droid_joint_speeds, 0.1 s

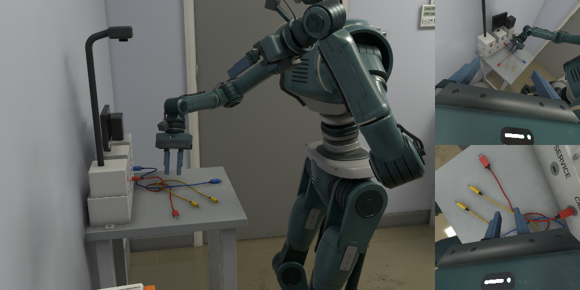R joints 44 38 -57 96 66 -72 -28, 480 -119 79, 13 38 -92, 96 -29 1, 28. L joints 10 57 44 131 -62 93 -10, 316 280 447, 45 -74 -50, -84 -54 3, 110. Torso joints 484. Base. Camera 554 1237 576, -15 -94 -29, -99 17 -2

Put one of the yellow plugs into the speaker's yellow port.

[0.11, -0.18, -0.14, -0.07, 0.16, -0.15, -0.51, 0.75, 0.00, 0.00, 0.00, 0.00, 0.00, 0.00, 0.00, 0.00, 0.000, 0.000, 0.000, 0.00]
